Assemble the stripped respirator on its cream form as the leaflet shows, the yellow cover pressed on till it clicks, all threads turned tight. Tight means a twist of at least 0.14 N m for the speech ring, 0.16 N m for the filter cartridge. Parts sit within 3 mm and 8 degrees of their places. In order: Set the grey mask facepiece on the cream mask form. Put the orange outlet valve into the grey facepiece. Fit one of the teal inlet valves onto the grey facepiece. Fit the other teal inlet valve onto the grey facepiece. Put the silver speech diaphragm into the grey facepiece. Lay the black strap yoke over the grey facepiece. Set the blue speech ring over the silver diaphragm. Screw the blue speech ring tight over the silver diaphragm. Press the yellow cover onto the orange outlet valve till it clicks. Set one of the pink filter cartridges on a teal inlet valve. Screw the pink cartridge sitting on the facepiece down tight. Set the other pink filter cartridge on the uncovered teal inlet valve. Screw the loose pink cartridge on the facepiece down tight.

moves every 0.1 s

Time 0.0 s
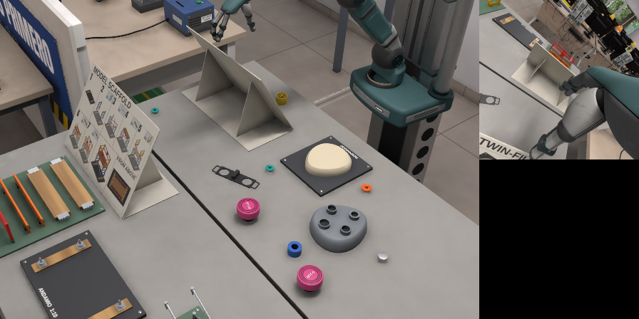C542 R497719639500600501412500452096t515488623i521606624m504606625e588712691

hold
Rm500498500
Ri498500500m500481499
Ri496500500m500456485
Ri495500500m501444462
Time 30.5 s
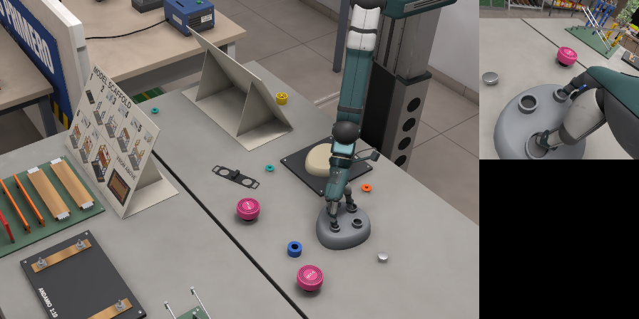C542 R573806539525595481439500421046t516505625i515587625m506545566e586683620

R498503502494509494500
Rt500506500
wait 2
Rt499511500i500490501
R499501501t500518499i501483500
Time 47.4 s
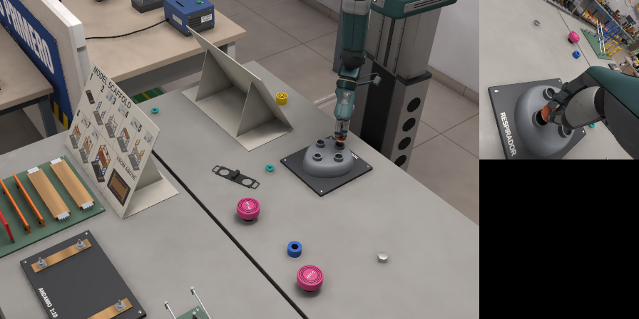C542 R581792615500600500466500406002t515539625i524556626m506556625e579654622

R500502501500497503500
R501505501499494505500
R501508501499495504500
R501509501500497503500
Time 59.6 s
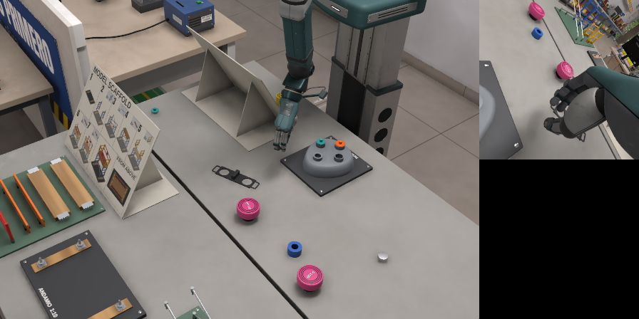C542 R531792599494600501458499409021t515529624i524564625m506564626e537653612

B547500500
B536500500
B523500500
hold
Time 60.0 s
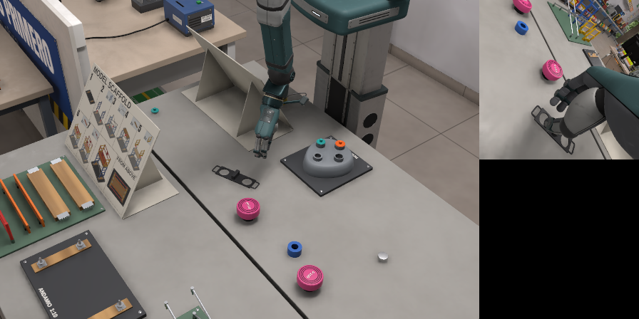C542 R519792592494600502458499409021t515529624i524564625m506564626e523653604

hold
R500499502 B500500500
R490499503501503499500
R478498505503506498500
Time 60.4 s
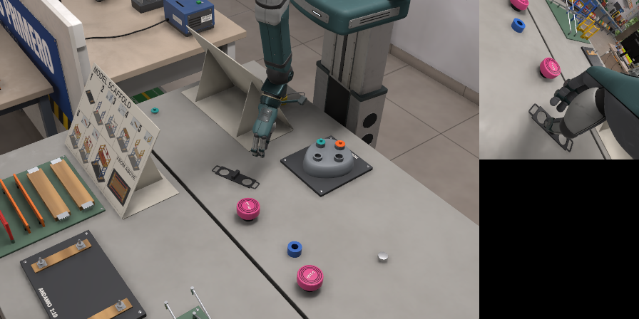C542 R516791593495600503455501411021t515529624i524564625m506564626e521652605

R469497510504509497500
R463497515505511497500
R458499521505513497500
R454501525504514497500
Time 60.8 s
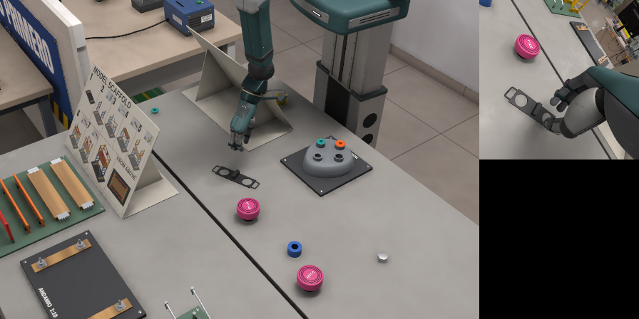C542 R503791599500600509442508419021t515529624i524564625m506564626e511648614

R454503530503514498500
R458505536502513499500
R462506539501513500500
R462506540500514501500
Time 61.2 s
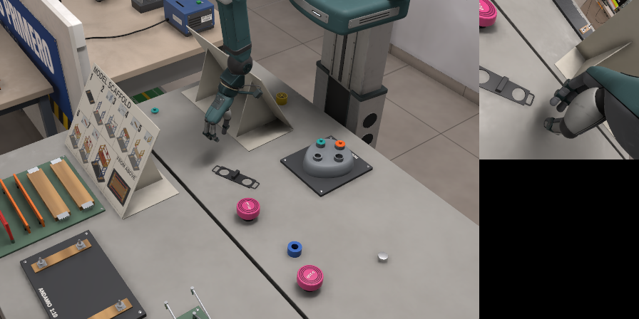C542 R483793615505599512425512435021t515529624i524564625m506564626e498649627

R462506540500514502500
R463506540500514502500
R462505540500514502500
R462505540500514501500
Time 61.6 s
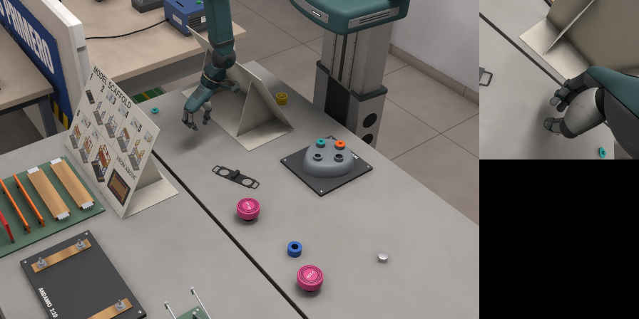C542 R467796632506599510413510453021t515529624i524564625m506564626e488652642

R462507540499513502500
R462508539499513502500
R463509540499513502500
R465509541499513503500
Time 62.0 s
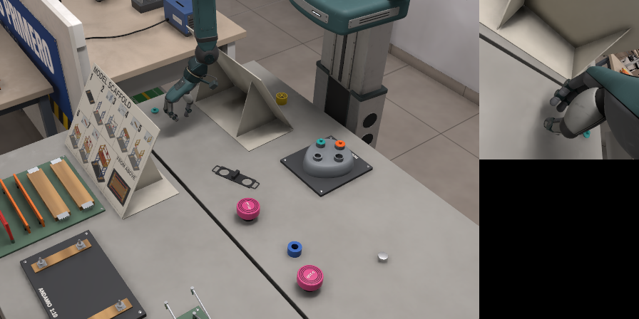C542 R452799646505600507405507469021t515529624i524564625m506564626e482656657

R466507542498513503500
R466504542498513503500
R467502542498513503500
R468501541498512502500
